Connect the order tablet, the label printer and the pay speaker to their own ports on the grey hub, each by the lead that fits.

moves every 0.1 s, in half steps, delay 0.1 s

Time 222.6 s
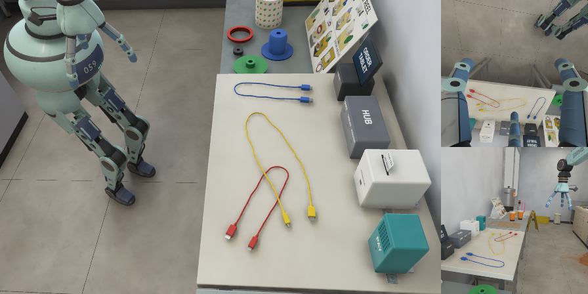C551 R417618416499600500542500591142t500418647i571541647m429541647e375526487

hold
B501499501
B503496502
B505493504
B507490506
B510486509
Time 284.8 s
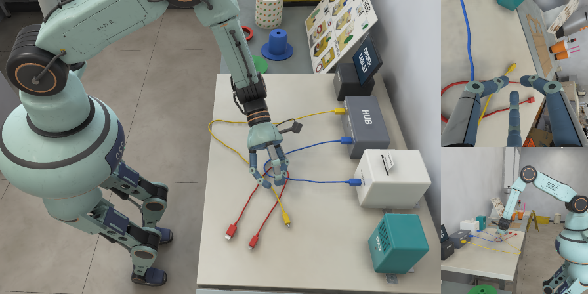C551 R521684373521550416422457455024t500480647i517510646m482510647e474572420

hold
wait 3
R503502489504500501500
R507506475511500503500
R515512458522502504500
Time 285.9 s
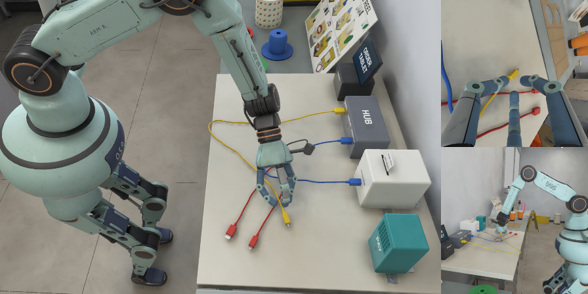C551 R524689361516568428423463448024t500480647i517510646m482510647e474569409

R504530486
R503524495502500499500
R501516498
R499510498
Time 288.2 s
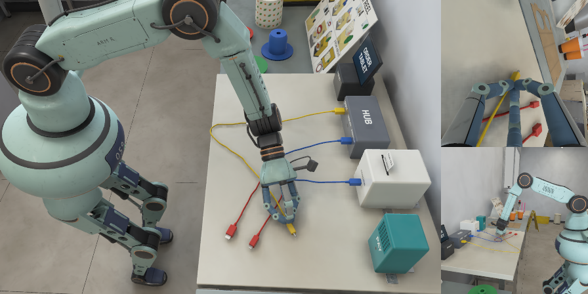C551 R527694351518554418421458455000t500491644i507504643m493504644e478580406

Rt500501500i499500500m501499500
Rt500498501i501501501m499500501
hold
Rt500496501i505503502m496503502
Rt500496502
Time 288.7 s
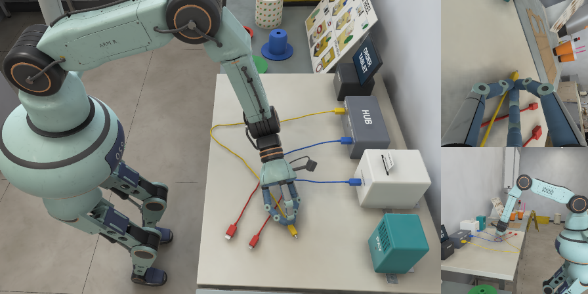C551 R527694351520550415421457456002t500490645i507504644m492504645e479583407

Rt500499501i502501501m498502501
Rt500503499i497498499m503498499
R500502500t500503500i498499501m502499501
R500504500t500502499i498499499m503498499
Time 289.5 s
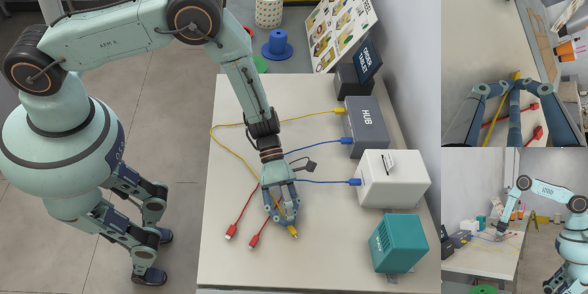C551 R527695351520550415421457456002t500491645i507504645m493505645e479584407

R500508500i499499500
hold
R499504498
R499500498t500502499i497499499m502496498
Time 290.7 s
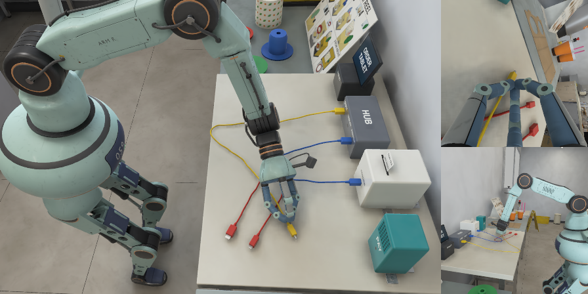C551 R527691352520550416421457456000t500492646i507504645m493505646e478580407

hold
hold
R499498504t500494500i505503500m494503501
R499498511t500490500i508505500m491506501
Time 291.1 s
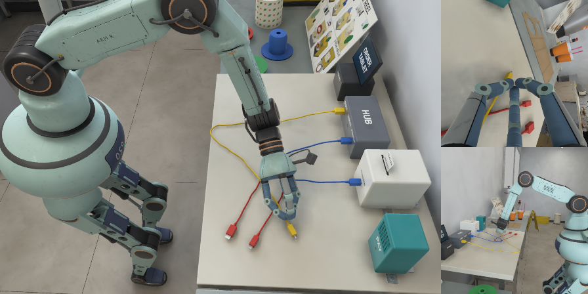C551 R526689352520550416421457456004t500490647i509505647m492505646e477578407

R498498513
R496496514i505503500
hold
R499500502
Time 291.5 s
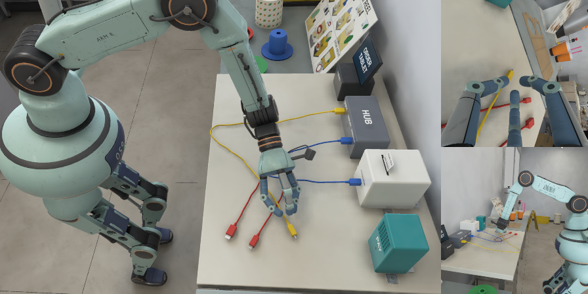C551 R526688355520550415421457456023t500481647i517509646m484510647e477577409

hold
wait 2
R503502495502494501500
R503504489507488502500
R501508483509484502500
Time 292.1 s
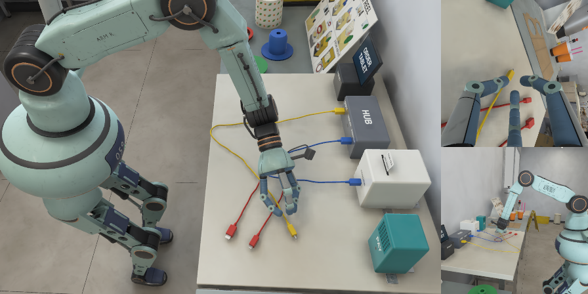C551 R526688355521550416422457454024t500480647i517510646m483510647e477577409

R503516482509482502500
R502524487507486502500
R502528493
R503524495
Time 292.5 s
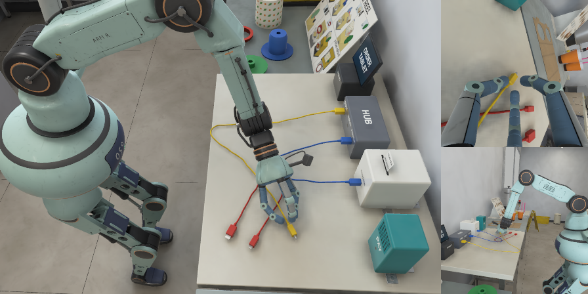C551 R527692352529556422429459443024t500480647i517510646m483510647e476575404

R501516498
hold
Rt500497501m498499500
Rm498498500
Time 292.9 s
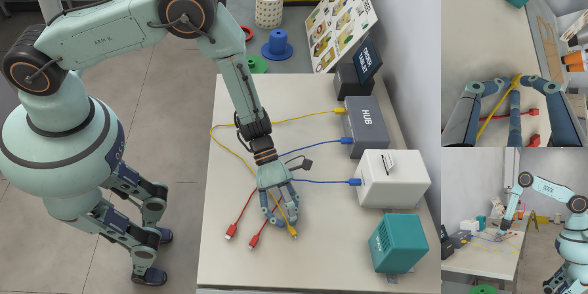C551 R527695351530556423429459443022t500483646i517510646m485511647e477578404

Rt500496502m497498500
hold
Rt500495502
Rt500502501i496498500m502496500
R499504498t500503501
R499502496i496498500m503497501
R499502496t500503501i496497500m503497501
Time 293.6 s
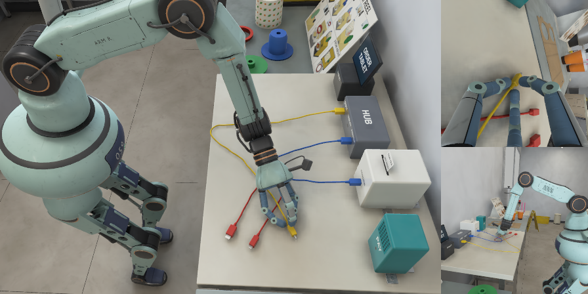C551 R527695351530556423429459443015t500486646i514508647m487508646e477578403

Rt500504500i496497500m503498500
R500504500i496497500m503497500
R500504500t500503499i495498498m504497498
R500506500t500504498i494497497m506495497
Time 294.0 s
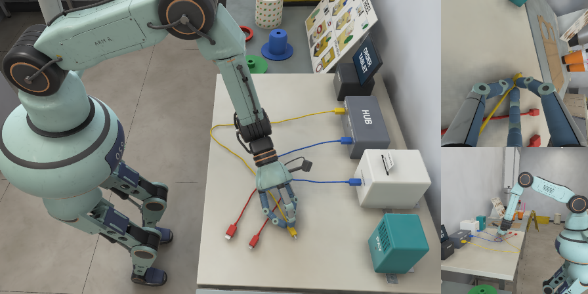C551 R527695351530556423429459443007t500490646i510505647m490507647e477578403

R500508500t500504498i494497497m506495497
R500510500m506495497
R498512501
hold
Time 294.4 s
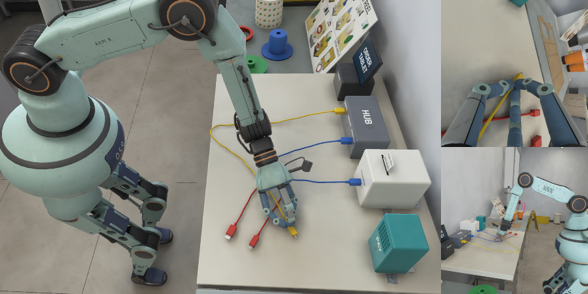C551 R527696351530555422429459443003t500491645i507505645m492507646e478579403

R498510499
R498506499
R498502499
R498500499
R498496501
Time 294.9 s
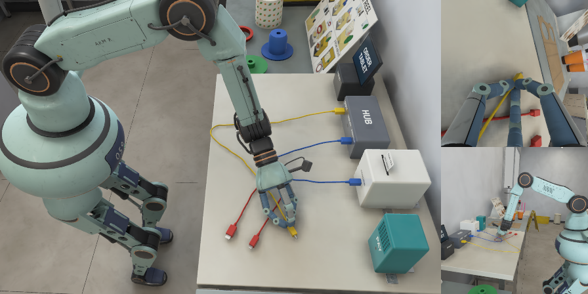C551 R527696351530556422429459443003t500491645i507504645m492507646e478579403

R499490502
R499482504t500503499i498499498m504496497
R497474505t500502499i499500499m503496498
R497472505
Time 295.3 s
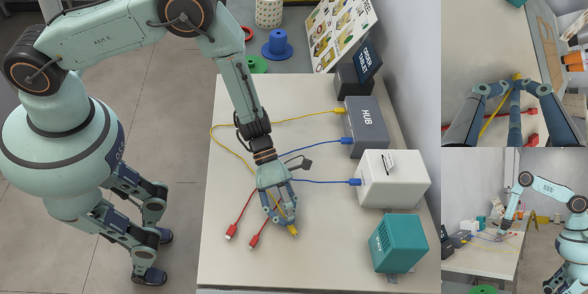C551 R527693351530556423429459443002t500490646i506503645m492507646e477577404

R499482502
hold
hold
R507492494500492500500
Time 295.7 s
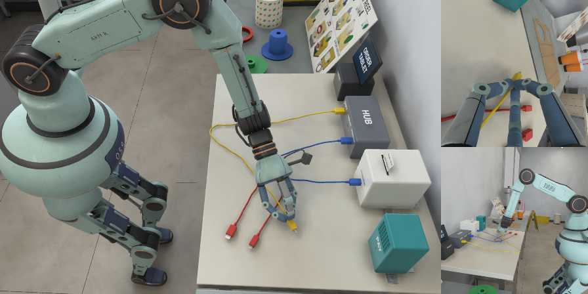C551 R526690352530556423429459443003t500490646i506504644m492506646e475573404

R513482488498482499500
R524470474497466497500
R535462462497450497500
R541464456498440494500
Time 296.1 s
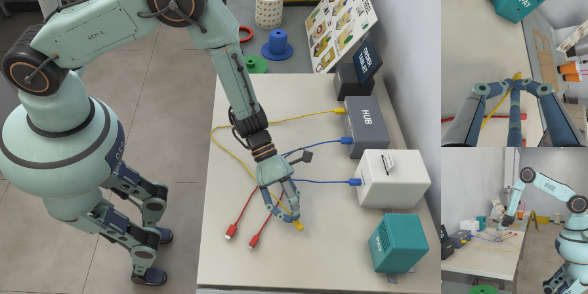C551 R530686349541555427438458434003t500490646i506504644m492506646e473570400

R546472453498434494500
R548486450498432494500
R548498450500432492500t500503499i499499500m504496498
R550512450500434492500t500504499i498499499m505496497
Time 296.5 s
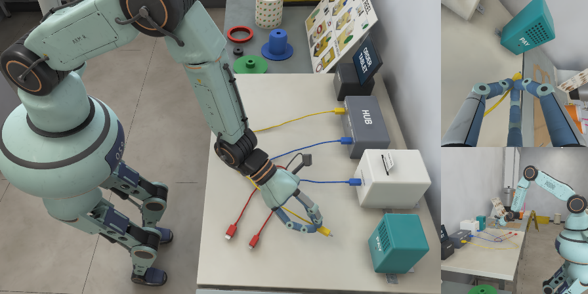C551 R540680340571552453472459413003t500490646i506504644m492506646e467566384

R549524454500442494500m506495497
R544530466501458496500t500505498i497498498m506495496
R541528475501472498500
R529520487501486498500i497498498m507495496
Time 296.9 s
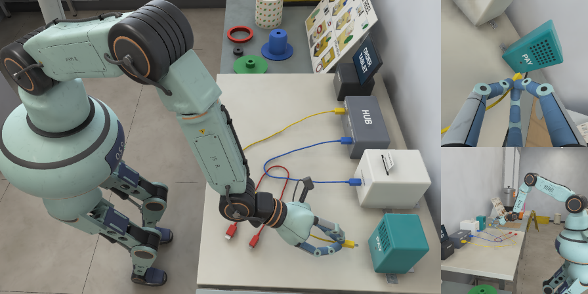C551 R551684332586548485507459409002t500490646i506503644m492506647e465576367

R517512495
R508506500i498499499m505495497
Rt500503499i499499500m504496498
hold
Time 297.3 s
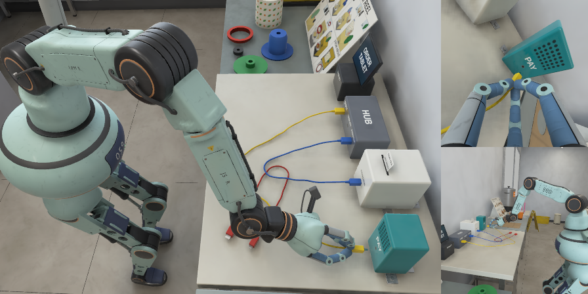C551 R555687330588548491513460409002t500490646i506503644m492506646e466582364

Ri499500500m504496498
hold
hold
hold
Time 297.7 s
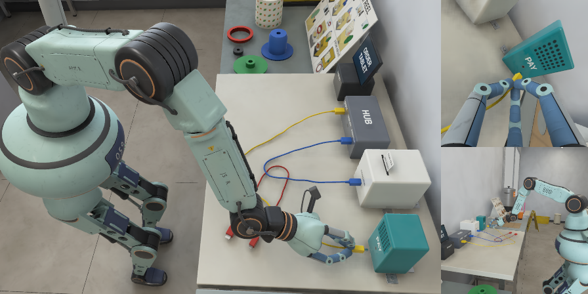C551 R556687330588547491512460409003t500490647i506504645m492507647e466582364

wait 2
R504496501504496501500
R509492502506492500500
R510492499508490500500
R508494500508492500500
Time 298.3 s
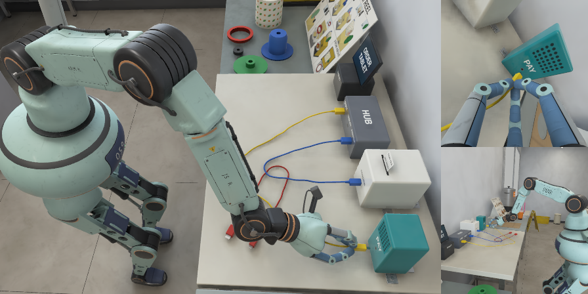C551 R557686330588548496516463409003t500490647i506504645m492507647e466582364

R508496500
R506500500
R506502500
R506504498
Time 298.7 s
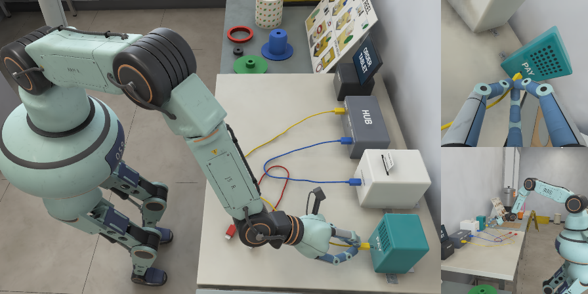C551 R558685330588548499518465408003t500490647i506504645m492507647e465583363

R505504496
R505502496
R505502496
R505502496
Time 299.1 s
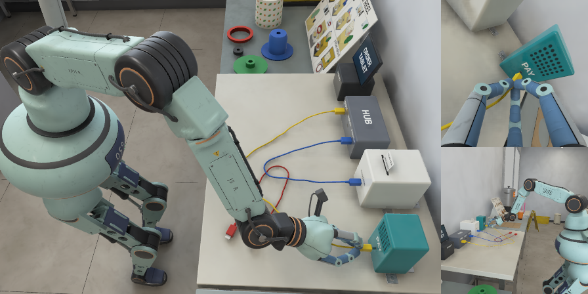C551 R560686330588548500518465408002t500490647i506504645m492506647e466585362

R504498501
R505496503
R505498503
hold
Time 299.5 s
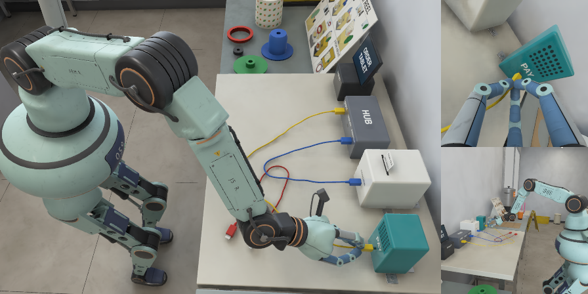C551 R560686330588548499518465408002t500490647i506504645m492506647e466585363

Rt500504498i498499499m505496497
Rt500505498i497498499m506495497
Ri497498498m507495496
R506500500m506495496
R510500499i498499499m506495497
R516498499
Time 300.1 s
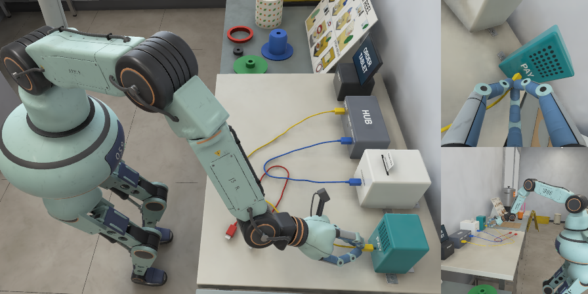C551 R561686330588548499518465408002t500490647i505503645m492506647e466585363

R521498500m506496497
R525498501t500504498
R525498501i499499499
R527496500m507497497
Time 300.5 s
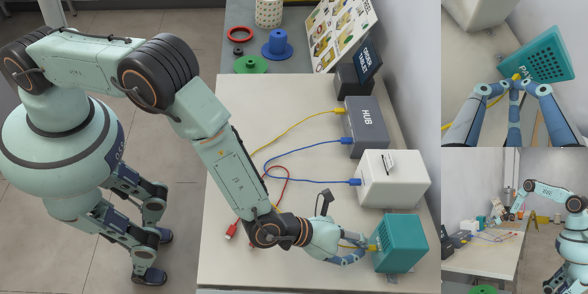C551 R563686329588548499518465408002t500490647i505503645m490504647e467586363

R530498502
R529498500m507497497
R525498501
R513500502
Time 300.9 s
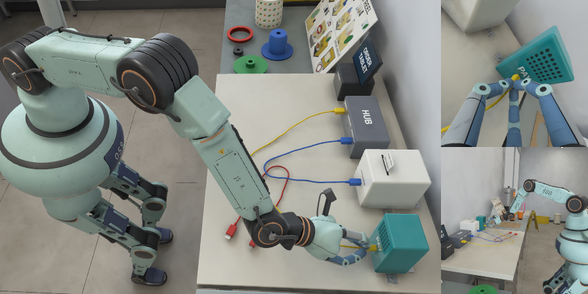C551 R563685329587549499519465408003t500490646i505503644m489505647e467586363

R501502502
R494502502
R492502502i499499500
R492502502m506495497
